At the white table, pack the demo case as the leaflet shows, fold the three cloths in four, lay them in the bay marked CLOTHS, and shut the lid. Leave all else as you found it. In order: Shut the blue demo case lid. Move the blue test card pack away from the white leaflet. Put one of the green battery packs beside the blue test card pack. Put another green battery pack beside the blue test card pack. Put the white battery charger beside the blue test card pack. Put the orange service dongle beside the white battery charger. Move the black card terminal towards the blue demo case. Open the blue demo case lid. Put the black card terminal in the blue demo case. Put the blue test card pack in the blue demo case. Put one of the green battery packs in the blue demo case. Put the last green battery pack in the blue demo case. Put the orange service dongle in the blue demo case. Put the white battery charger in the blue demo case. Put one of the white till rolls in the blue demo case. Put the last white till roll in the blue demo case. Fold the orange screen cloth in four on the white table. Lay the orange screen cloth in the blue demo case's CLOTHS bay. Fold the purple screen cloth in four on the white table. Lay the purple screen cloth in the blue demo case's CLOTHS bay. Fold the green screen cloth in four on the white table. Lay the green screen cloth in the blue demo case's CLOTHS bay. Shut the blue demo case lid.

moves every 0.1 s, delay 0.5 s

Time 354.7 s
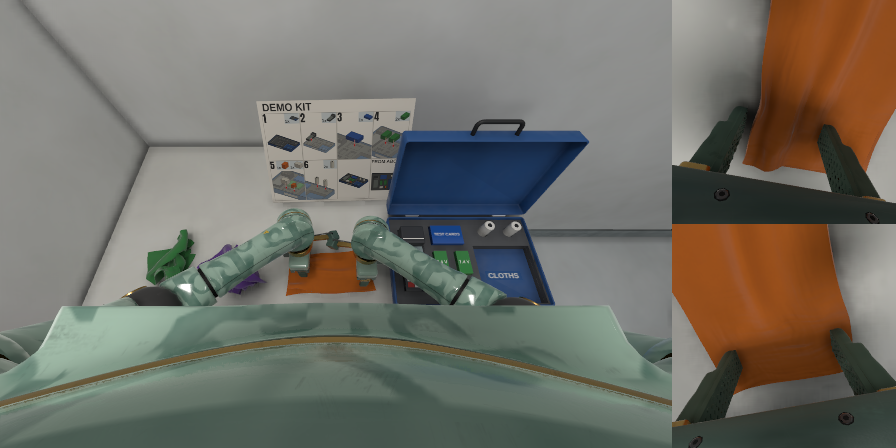C563 R519683305500600499502501600080e570608258 L480683311500600499498499400064e428606264 E500563

R501474503500495501495 L501474497501494499496
R501470505500492502500 L501470496500491498500
R502469507499489502494 L502470496500487497500
R503470508499488503500 L503471495501486497500
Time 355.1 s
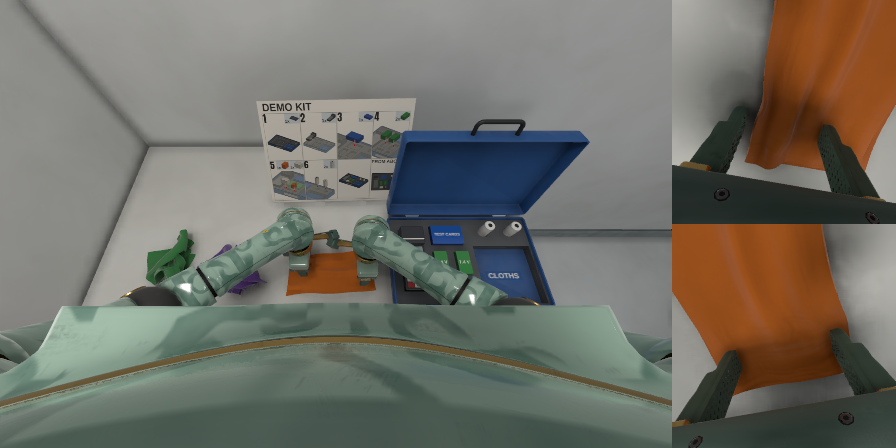C563 R519682306500600500502500600080e570608258 L480681311500600500498500400064e428606264 E500563

R502469508499488503494 L503470494501485498495
R503469508499488503500 L502469495500485498500
R503471508499488503494 L502471495500486497500
R502472508499489502500 L502472495501486497500
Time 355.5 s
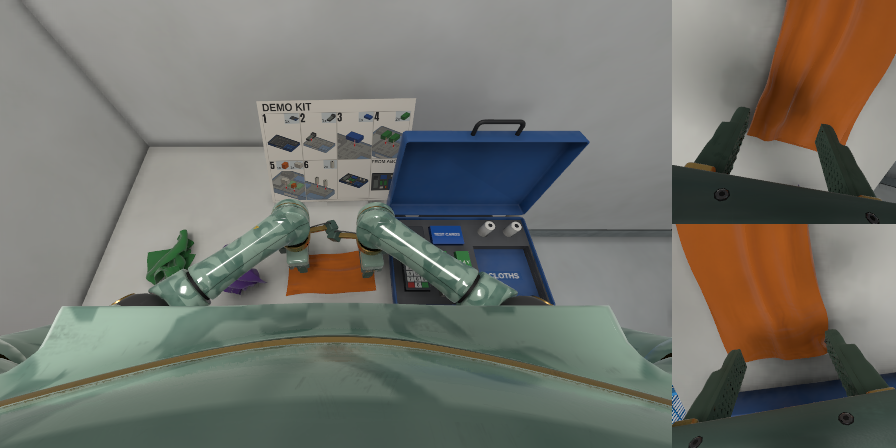C563 R519670308498600500492500600065e573607259 L480669310503600501510500400060e425606262 E500563

R502475506499490502500 L502476495500487498497
R501482504499492502500 L502482497500491499500
R501489503500495501500 L502489498500495499500
R501495501 L501495499
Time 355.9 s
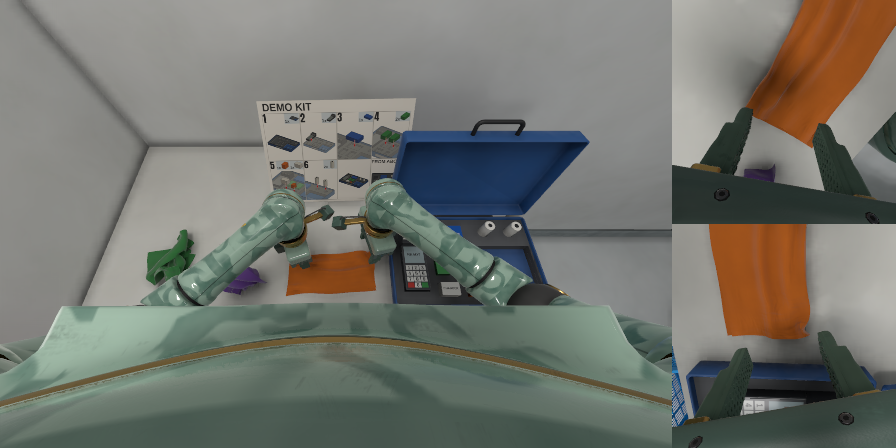C563 R521658311494600498476500597059e578605263 L481658308506600503529501404055e424608257 E500563

L500498500500499500500
hold
hold
L500500499 B500500501
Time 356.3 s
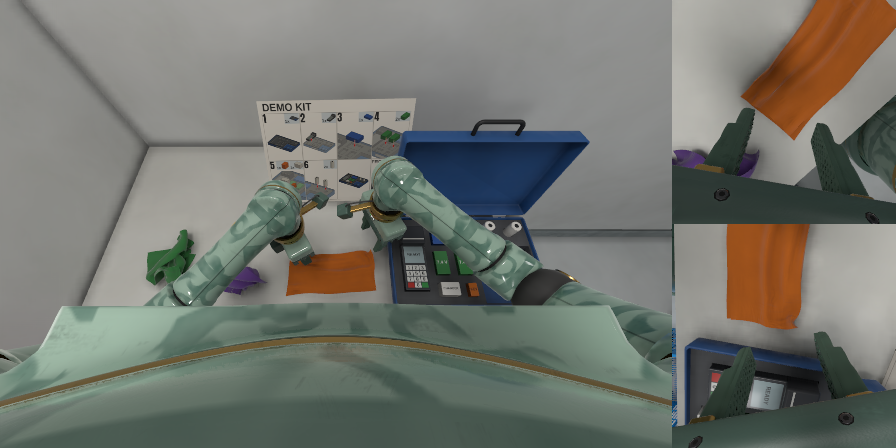C563 R522647313491599496461500592053e580602268 L481647306509599505546500411052e426609254 E500563

B498498508
B495494521
B492490536
B490486550
B488483560
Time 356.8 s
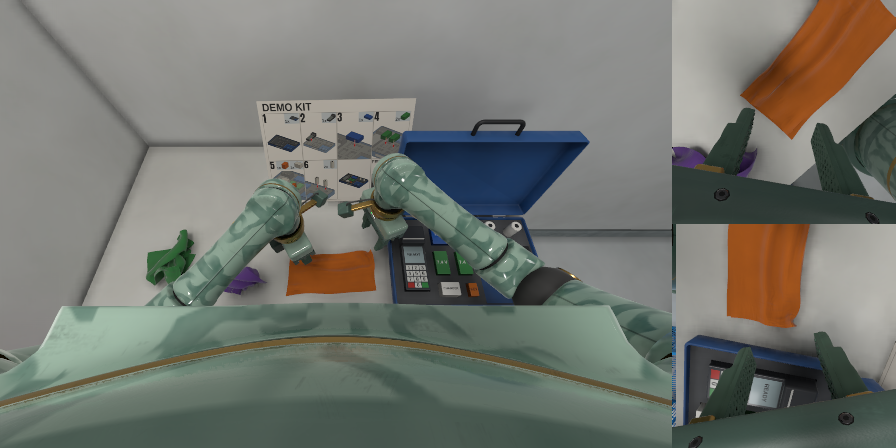C563 R522646314491599496459500591053e581601268 L482646306509599505549500413052e426609254 E500563

L500500500 B487482566
B486481569
B486481568
B487482563
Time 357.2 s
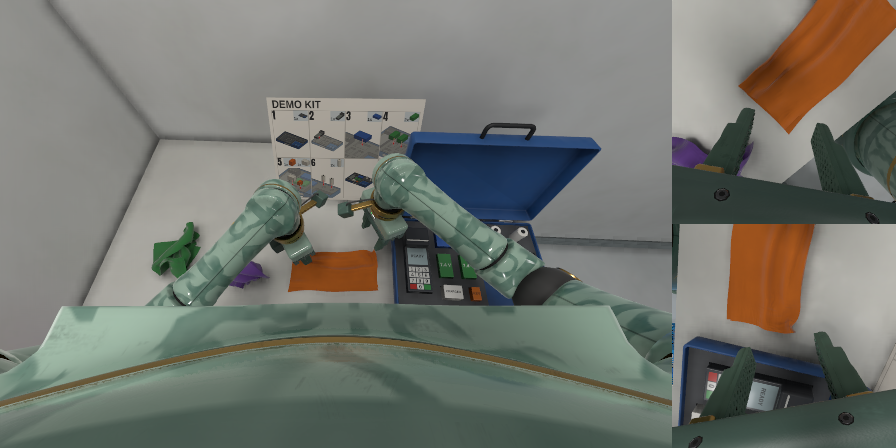C563 R522646314491599496459500591053e581601268 L482646306509599505548500413052e426609254 E500563

B489484557
B491488545
B493491532
B496495517
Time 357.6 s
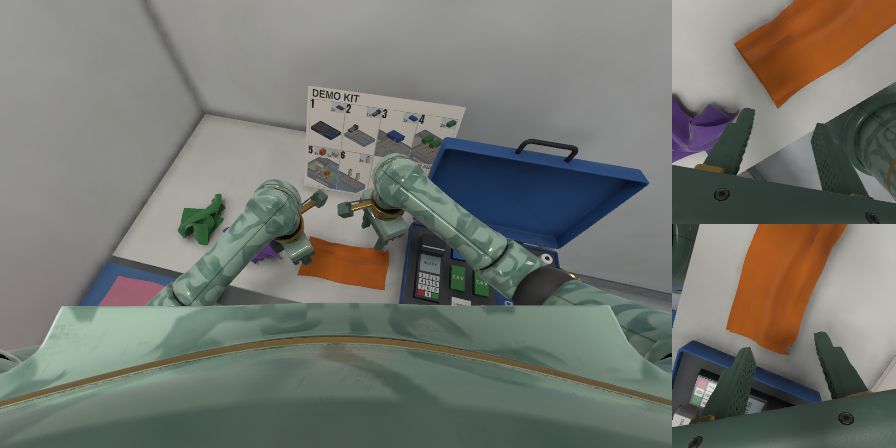C563 R522646314491599496459500591053e581601268 L482646306509599505548500412052e426609254 E500563

hold
hold
hold
hold
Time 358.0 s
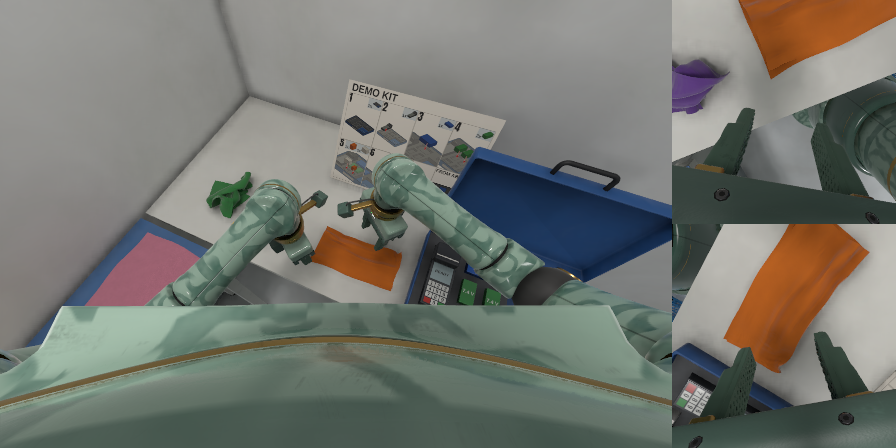C563 R522646314491599496459500591053e580601268 L481646306509599505548500413052e426609254 E500563

hold
hold
R500505500e509498509 L500505500e495503505
R499513500e517498518 L500513500e489509510
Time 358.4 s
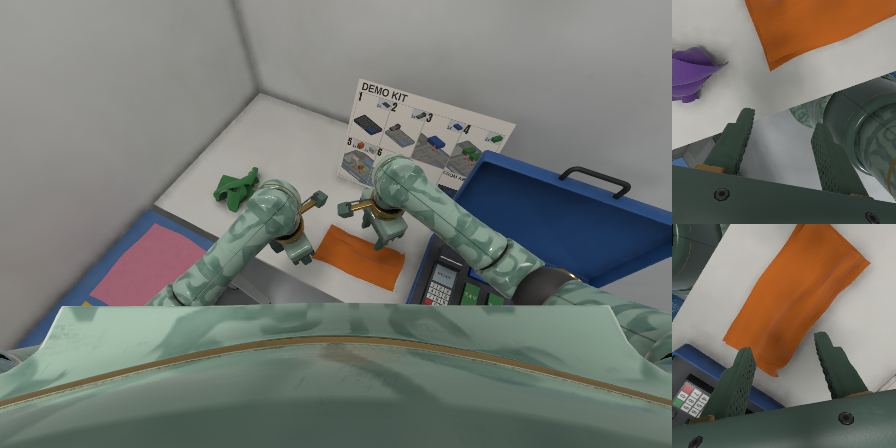C563 R522646314491599496459500591053e581601268 L481646306509599505548500413052e426609254 E500563

R500520500e517502520 L500520500e487514512
R500524500e514505518 L500524500e486515513
R500525500e512506517 L500525500e486514513
R500521500e510506515 L500521500e487513513
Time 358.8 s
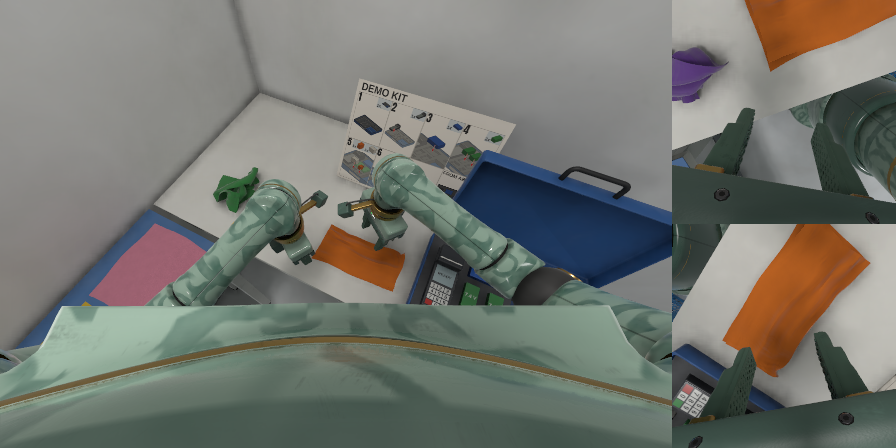C563 R522646314491599496459500591053e580601268 L481646306509599505548500413052e426609254 E500563

R500515500e509506515 L500516500e488512515
R500508500e509501516 L500508500e487507517
Re505496511 Le491500512
R500499500
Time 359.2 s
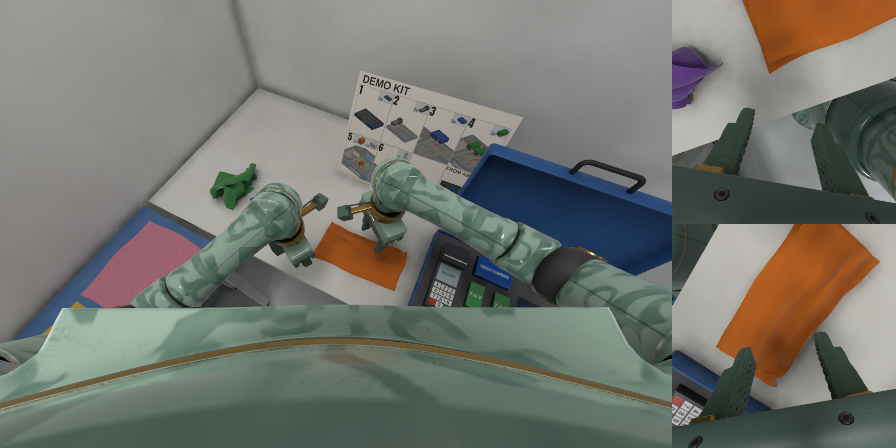C563 R522648312491600496459500591053e587595275 L482647305509599505548500412052e421607258 E500563

hold
hold
hold
R500501501500498500500 L503501500500498500500
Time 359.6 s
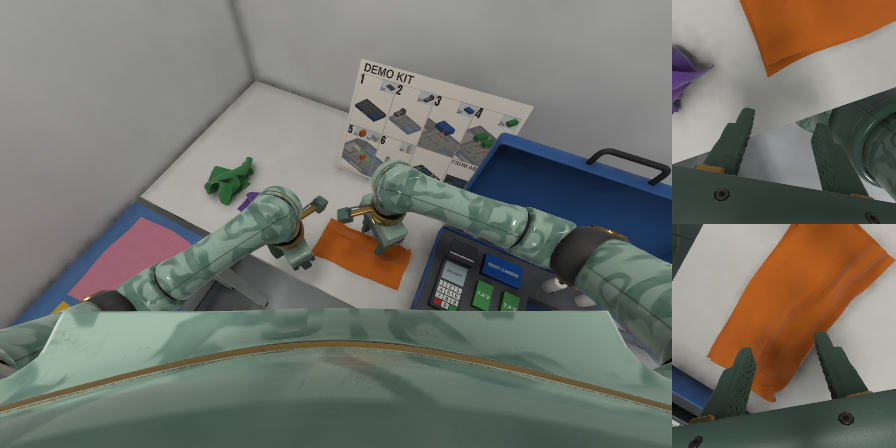C563 R522646311491600496459500591053e591588280 L481646303509599505548500412052e415603263 E500563

R501502502500495501500 L508503498501495499500
R502504505499490501500 L515505497501492499500
R502506507498486502500 L521506496501489499500
R502507508498485502500 L524507496502488498500
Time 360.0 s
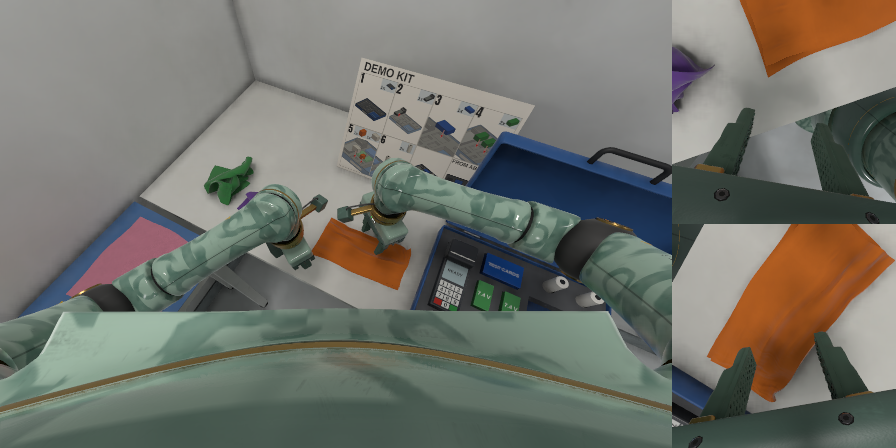C563 R522646311491600496459500591053e592587281 L481646303509599505548500412052e414602264 E500563

R503507508499484502500 L525507496502487498500
R502507509499483502500 L525508496502486498500
R502507508499484502500 L525508496502487498500
R502510507499484501500 L527511498502486499500
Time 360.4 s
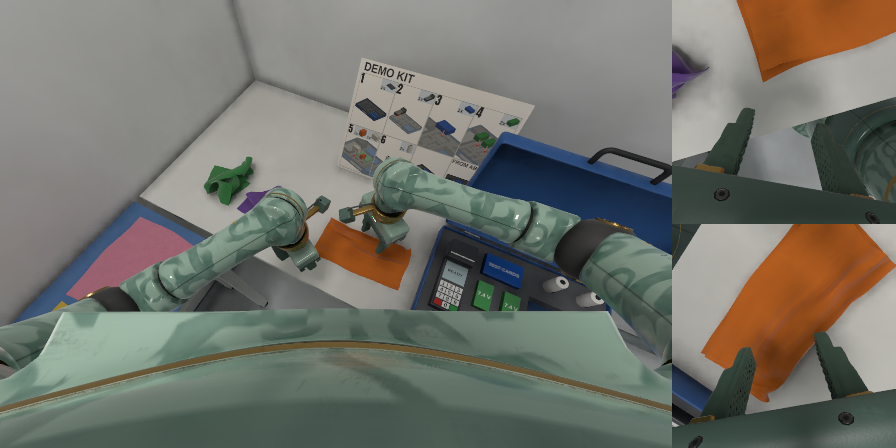C563 R522647312491599495452500588053e592587282 L485647303510599506554500416052e418604263 E500563

R501515506499484501500 L529515500501486499500
R499520504499485501500 L528519503501486499500
R498521502500487500500 L525521505501488499500
R498519501501491500500 L518519504501491500500
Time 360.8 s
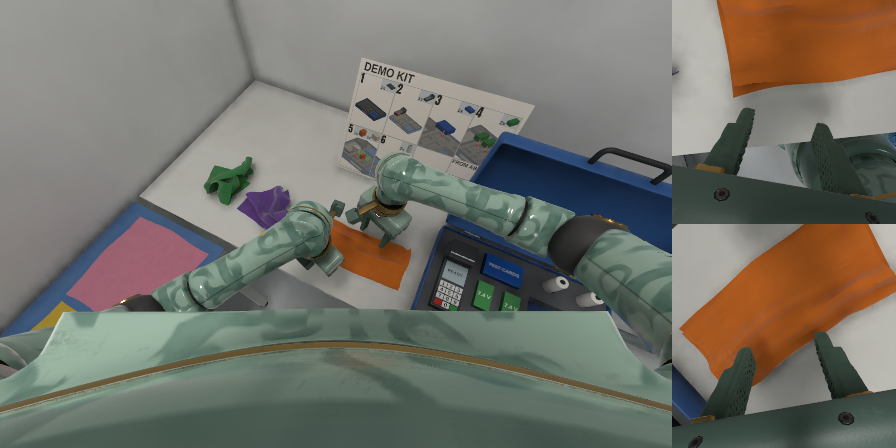C563 R523651316489599489432500573053e590587283 L496651301511599511570500429052e427607261 E500563

R499515500501495500500 L510515502501495500500
R499510500500498500500 L504510501
R500506500 L500505500
L499502500
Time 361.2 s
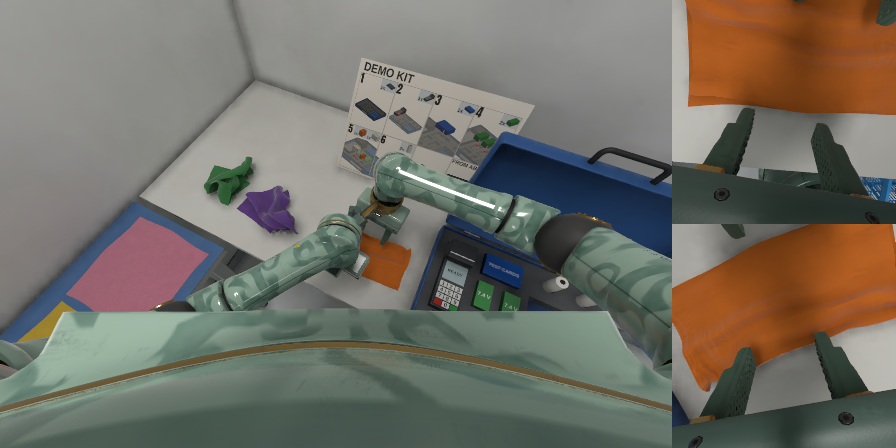C563 R524656319490598485418500557053e585588284 L507656300509599514582500443052e439609259 E500563

hold
R500499500500500500497 L500500500
hold
hold
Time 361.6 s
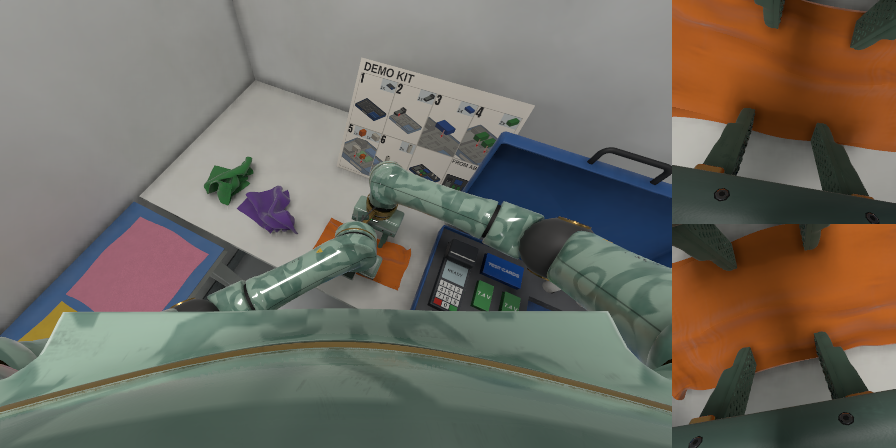C563 R523664319492598485411500546053e581590283 L514664302508598516589501454052e445608259 E500563

hold
R500503500 L500502499
R500506500 L500505499
R500505500 L500505500
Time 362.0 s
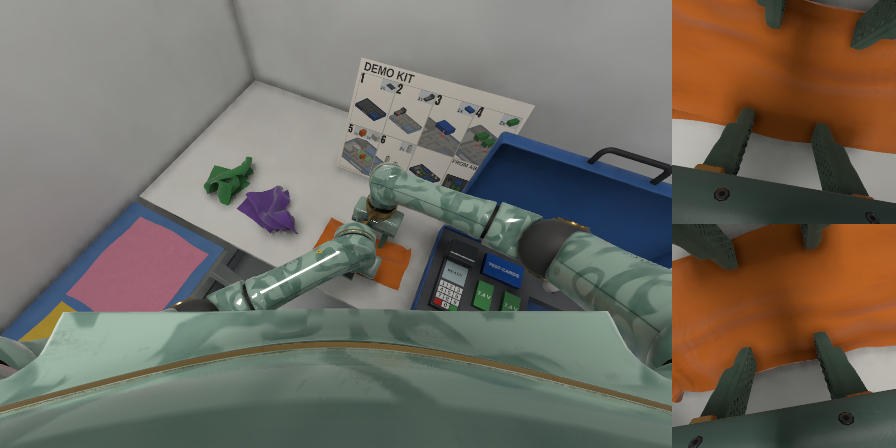C563 R523665319492598484411500546050e581591283 L514665302508598516588500453052e445608260 E500563

R501504500 L500504500
R502504502500500500503 L500504501
R503503503 L501504502
R503502504 L501504503
R504502505500500500497 L501504504
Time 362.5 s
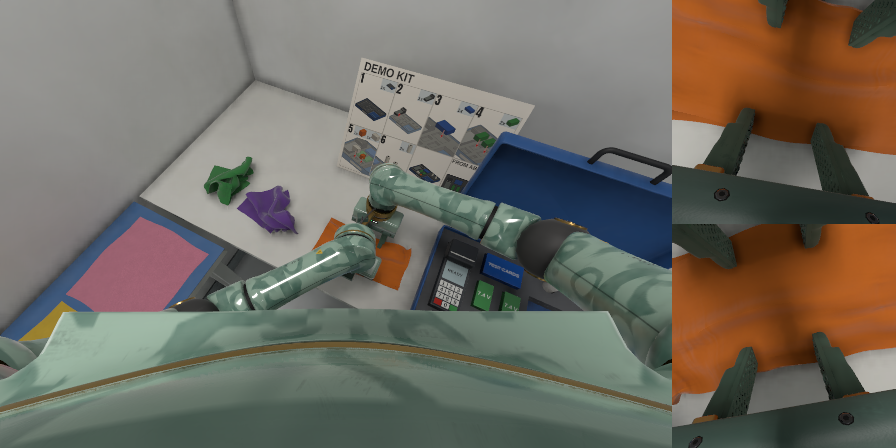C563 R523666320492598484411500546050e581591283 L514666302508598516588500453052e445608260 E500563

R504501505 L501504504
R504501506 L502504505
R503501506 L502504505
R503501506 L501504505
